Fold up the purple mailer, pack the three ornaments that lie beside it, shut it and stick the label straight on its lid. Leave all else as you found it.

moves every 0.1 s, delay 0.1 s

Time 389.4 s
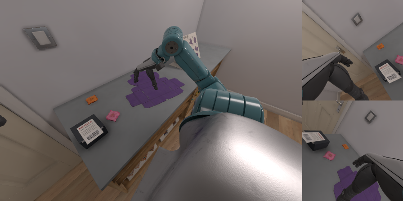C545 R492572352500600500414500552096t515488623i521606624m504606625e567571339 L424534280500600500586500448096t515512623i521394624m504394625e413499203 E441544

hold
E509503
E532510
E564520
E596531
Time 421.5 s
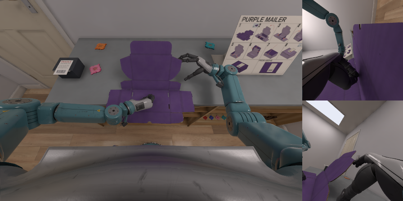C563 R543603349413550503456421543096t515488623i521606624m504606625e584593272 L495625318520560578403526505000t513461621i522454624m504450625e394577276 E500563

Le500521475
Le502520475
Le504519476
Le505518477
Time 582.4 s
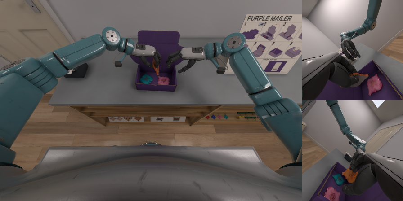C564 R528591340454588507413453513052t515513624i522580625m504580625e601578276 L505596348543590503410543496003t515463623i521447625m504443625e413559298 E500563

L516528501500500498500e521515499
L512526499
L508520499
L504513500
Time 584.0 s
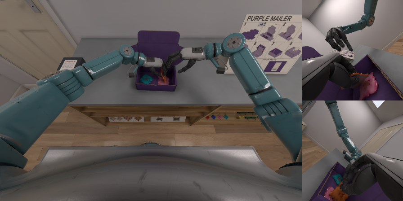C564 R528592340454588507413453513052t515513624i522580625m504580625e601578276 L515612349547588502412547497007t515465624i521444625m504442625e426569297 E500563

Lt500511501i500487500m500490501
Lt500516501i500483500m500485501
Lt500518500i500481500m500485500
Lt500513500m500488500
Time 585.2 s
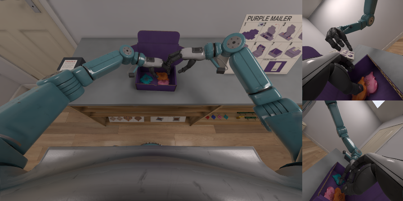C564 R528592340454588507413453513052t515513624i522580625m504580625e601578276 L515613349547588502412547497052t515487624i521420625m504420625e426569297 E500563

L494504500
L494505500
L493506500
L493506500
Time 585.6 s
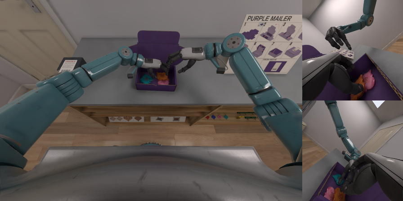C564 R528592340454588507413453513052t515513624i522580625m504580625e601578276 L513614349547588502412547497052t515487624i521420625m504420625e425570297 E500563

L494507500
L495508500
L494508499
L493508499
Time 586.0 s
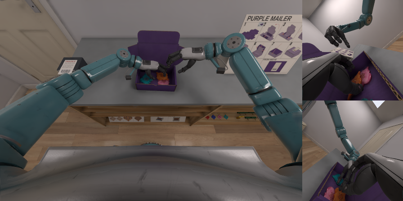C564 R528592340454588507413453513052t515513624i522580625m504580625e601578276 L510617349547588502412547497052t515487624i521420625m504420625e424572295 E500563

L492506500
L493504500
L493502500
L494500500
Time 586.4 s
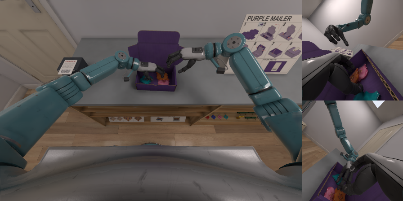C564 R528592340454588507413453513052t515513624i522580625m504580625e601578276 L507620349547588502412547497052t515487624i521420625m504420625e423573294 E500563

L494490500
L495478500e486487504
L492466499
L488461497
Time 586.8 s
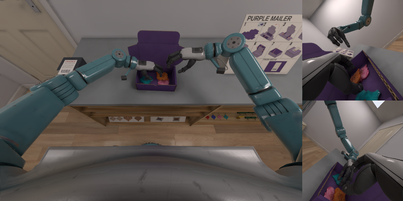C564 R528592340454588507413453513052t515513624i522580625m504580625e601578276 L505616349547588502412547497051t515486624i521420625m504420625e419571295 E500563

L483459495
L479459494
L470466493
L462476492e467485489
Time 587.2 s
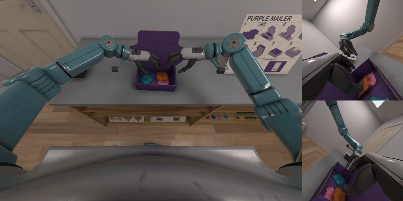C564 R528591340453588507413453513052t515513624i522580625m504580625e601578276 L498599347547588502412547497051t515486624i521420625m504420625e408563294 E500563

L456484491
L456487491
L470493494
L487497498
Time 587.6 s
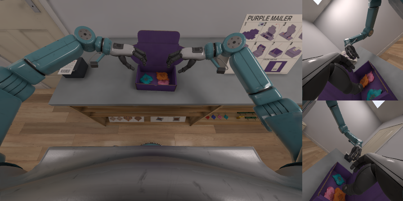C564 R528591340454588507413453513052t515513624i522580625m504580625e601578276 L481590343547588502412547497051t515486624i521420625m504420625e394558288 E500563

L498500500
hold
hold
R495493504501508501500t500501500 L501504500500501504500t500496500i500504500m500504500
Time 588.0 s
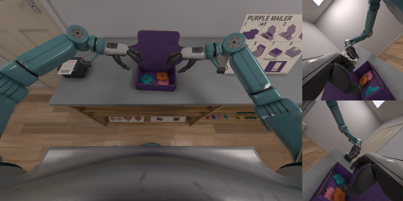C564 R528591340454588507413453513052t515513624i522580625m504580625e601578276 L477589343547588502412547497051t515486624i521420625m504420625e392558287 E500563

R490486509502515502500t501508500i499495500m500498500e507498495 L503508500500502508500t500495500i500505500m500505500
R488482510503518503500t500503500i500498500 L503509501500503509500i500505500m500505500
R487482510503519503500t500507499i500495500m500498500 L503510501500503509500t500496500i500505500m500504500
R487482510503519503500t500499500i500501500 L502510501500502510500t500498500i500502500m500501500
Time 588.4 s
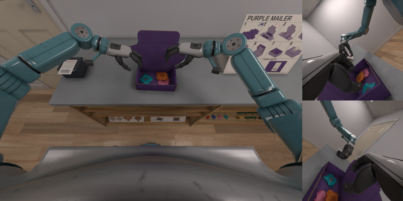C564 R524587344454587517417451526046t515517624i521577625m504579625e603578274 L478592343539592500408539499043t515482624i521424625m504425625e394556289 E500563

R487482510503519503500t500498500i500501500 L502510500500502510500t500488498i500508499m500504499
R486482509503519503500 L503509500500502509500t499500500i500501500m500501500
R486481509503519503500 L503510500500502509500t500491498i500506499m500504499
R486481510503519503500 L503510500500502509500t500504501i500497501m500499501
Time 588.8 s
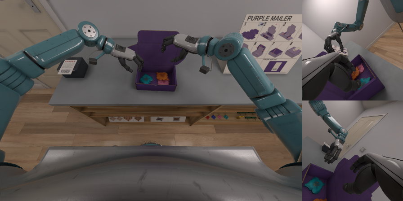C564 R519579348457584533429446546046t515517624i521578625m504578625e602578274 L478597343526596499404526502031t515475624i521430625m504428625e398554292 E500563

R487482511503519503500 L502512501501502509500e509492508
R487482511503519503500 L502514501501502508500
R487482511503519503500 L501515501500502506500i500499500
R486482511503519503500 L501515501500501504500
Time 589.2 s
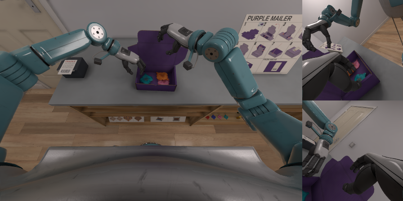C564 R513570354466581548448441562047t515516624i521578625m504578625e592583278 L479603343513599499401513506036t515478624i521428626m504427626e401551295 E500563

R486482511503519502500 L501514501
R486482511503519502500 L500514501
R486483511503519502500e460500512 L499515501
R486484511503519502500e469491516 L500515501
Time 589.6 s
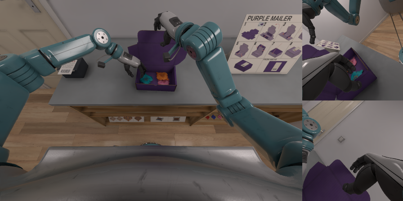C564 R508563358476578558467437570047t515516624i521578625m504578625e576587283 L479608344510599499401511506036t515479625i521428626m504427626e404554296 E500563

R486487511503519502500e478484518 L501514501
R490498511503514502500e490487513 L500514501
R494511509502508501500e500494506 L500514501
R497520507e505502499 L500514501
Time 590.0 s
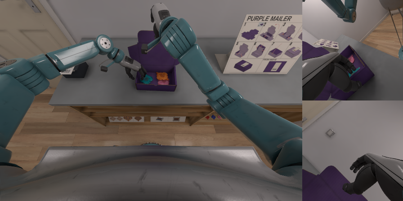C564 R503560364489575566488433574047t515516624i521578625m504578625e566582289 L479615344511599499401511506036t515479625i521428626m504427626e406557296 E500563

R499520506 L501513500
R500514503 L500508500
hold
hold
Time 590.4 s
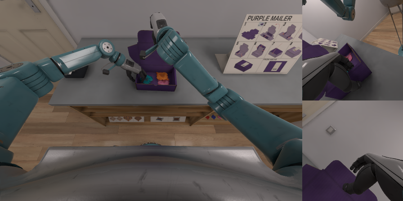C564 R502566366490574566489433574047t515516624i521578625m504578625e567584288 L479619344511599499401511506036t515479625i521428626m504427626e407559295 E500563

hold
Rt500505500i500495500m500496500 Lt500494500i500506500m500506500
hold
Rm500496500 Li500506500m500506500
Rt500504500i500496500m500496500 Lt500495500i500506500m500506500
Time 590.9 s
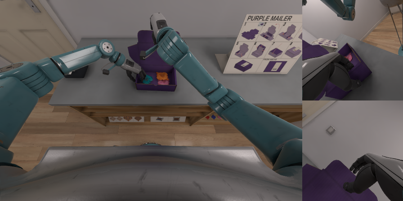C564 R502566366490574566489433574039t515520624i521574625m505574625e567584288 L479619344511599499401511506026t515474625i521433626m504432626e407559295 E500563

Ri500496500m500496500 Lt500496500i500506500m500506500
Rt500503500i500496500m500496500 Lt500495500i500506500m500506500
Rt500503500i500496500m500496500 Lt500496500i500506500m500506500
Rt500503500i500496500m500496500 Lt500495500i500506500m500506500
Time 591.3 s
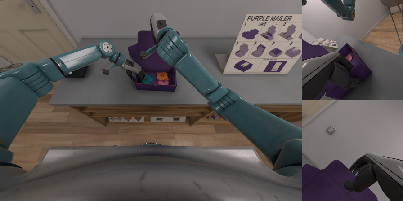C564 R502566366490574566489433574032t515523624i521569625m505570625e567584288 L479619344511599499401511506014t516469625i521440626m504439626e407559295 E500563

Rt500504500i500496500m500496500 Lt500495500i500507500m500506500
Rt500504500i500496500m500496500 Lt500497500i500507500m500506500
Rt500504500i500496500m500496500 Lt500494498i500505498m500503498
Rt500504500i500496500m500496500 Lt501482493i499511494m500506496
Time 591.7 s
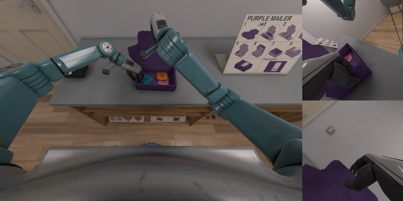C564 R502566366490574566489433574023t516527624i521565625m505565625e567584288 L479619344511599499401511506007t516467625i521445627m504445627e407559295 E500563

Rt500504500i500495500m499496500 Lt503471488i498517491m501508495
Rt500504500i500495500m499496500 Lt503469486i498520490m501510495
Rt499504500i500495500m500496500
Rt499504500i500495500m500496500
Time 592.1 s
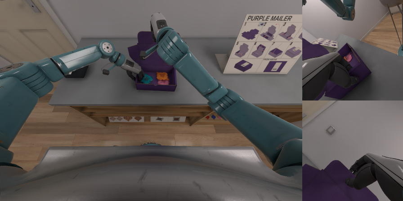C564 R502566366490574566489433574013t516532624i521560626m504560625e567584288 L479619344510599499401510506003t515464624i519446625m505445625e407559295 E500563

Rt500504500i500494500m500496500
Rt500504500i500499499m500496500
Rt500499500i500500499m500496500
R500500501m500496500
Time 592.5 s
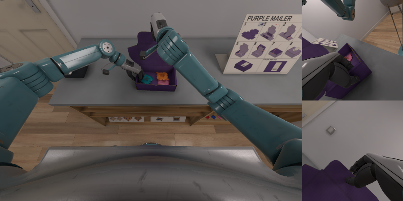C564 R502566366490574566489433574007t515535625i521557626m504556625e567584288 L479619344510599499401511506003t516464624i522446625m505445625e407559295 E500563

Rt500506499i500496499m500499500
Rt502518494i499489496m500497498
Rt503528488i498482493m501494496
Rt504530486i498480491m501492495
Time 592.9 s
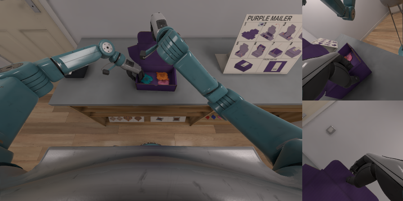C564 R502566366490575566489433574002t515537624i521556625m504553624e567584288 L479619344511599499401511506003t516464624i522446625m505445625e407559295 E500563

L500500500
Rm500492496
Rt501527487
Ri494483492
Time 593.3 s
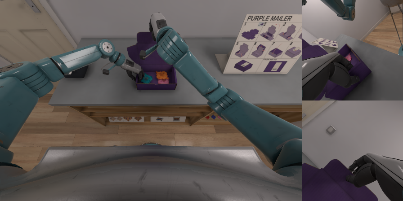C564 R502566366490575566489434574000t518539624i526554625m504551624e567584288 L479619344511599499401511506003t516464624i522446625m505446625e407559295 E500563

hold
R500500499502500500500
R500501499509500501500 L500501500
R501502498516500502500 L500502500
R501503497519500502500 L500503499
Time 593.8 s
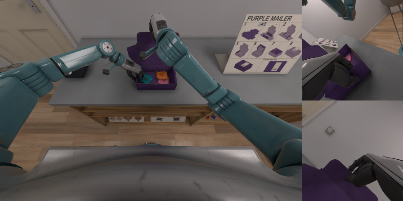C564 R502566366490572569490430571000t518539624i526554625m504551624e567585286 L479619344511599499401511506003t516464624i522446625m505446625e407559295 E500563

R501503497520500503500 L500503499
R500504497520499503500i494482491e507515480
R501505496521499503500e505514481
R501505496521500503500e502514482
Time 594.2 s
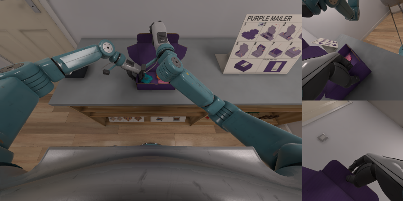C564 R502567365487551585493414550000t517539624i524555625m504552624e570592278 L479620345511599500401511506003t516464624i522446625m505446625e407560295 E500563

R501506497520500503500e499512484
R501506498520500503500e498507489
R502507498521500503500e499503495
R502509498521500503500e499499502
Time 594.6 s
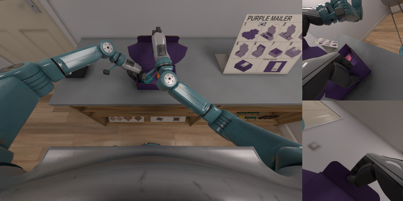C564 R502569364486525596496403525000t515539623i516555624m504552625e570597272 L479620345511599500401511506003t516464624i522445625m505446625e407560296 E500563

R502510498520500504500e498496507
R502512496520500504500
R501515493518500504500t503526488m501490494
R501518494514500503500 Lt503471487i497521490
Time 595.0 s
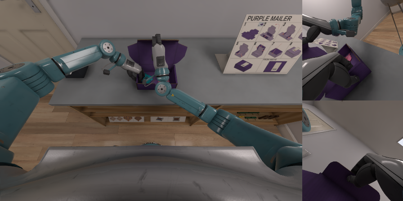C564 R502572362485497599500400497000t514540623i516555624m504553625e569596273 L479620345511599500401511506003t516464624i522445626m505446625e407560296 E500563

R501519496509500502500
R501520499t503523489
R501519501
R501513502
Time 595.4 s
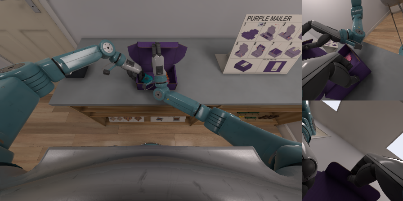C563 R502577360485483597502402483000t514541623i517554624m503554624e565596275 L479620345511599500401511506003t516464624i522445626m505446625e407560296 E500563

R501507502
hold
Rt502525488i503485493
hold
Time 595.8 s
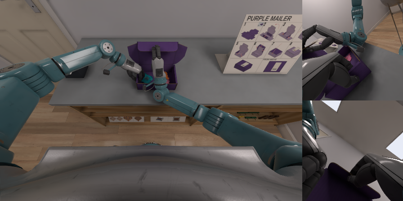C563 R502581360485482597502402482000t514540623i517552623m503553624e564596275 L479620345511599500401511506003t516464624i522445626m505446625e407560296 E500563

Rt501513495i502491497m501495498 Lt502485495i499511496m500505498
R501502501t501500500i500499500m500499500 L498502499t500501500i500501500m500501500
R501501501t500499500i500501500m500501500 Li500499500m500499500
R501500501t500499500i499502500m500502500 L499501499t500501500i500499500m500499500
R501498497497500500500t500498499i499502499m500502499 L499500499t500502499i500498499m500498499
R501495490493499499500i499501499m500502499 L499499500i500498499m500498499
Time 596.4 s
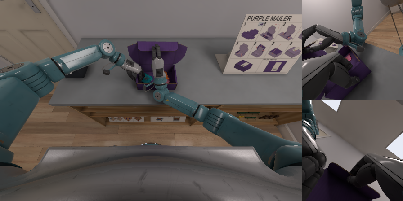C564 R502581359485482597502402483002t514539623i517555624m503556625e564596275 L479620344511599500401511506007t516466624i522443626m505444626e407560295 E500563

R503491483488498498500t501491501i500509500m500509500 L499496500t500508500i500490499m500490499
R506489478484497498500t501485501i502518501m500515500 L500490500t500513501i500484499m500488499
R519489479484495497500t501483501i503523500 L500482499t499514501i499482500m499483500
R536491483485494497500i506520500m501511501 L500473498t499509500i499490500m499489500
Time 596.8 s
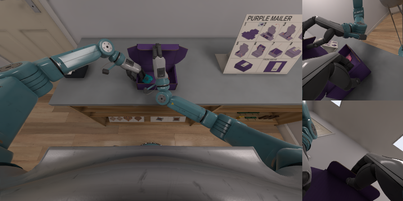C564 R503578353482498598500400498020t514531624i516565624m503565624e573599267 L479618344511599499401511506023t516473624i522434625m505435625e406559295 E500563

R549494487486494496500i504506501m501507501 L497468498500499498500i499497501m499495501e488483499
R554495490487494496500i502496501m501503501 L492468499500497495500t500501500i500501500
R555495491488494497500i500493501 L484471500501494491500
R554495492488494497500i500495500m500499500e560461482 L478476501501491488500
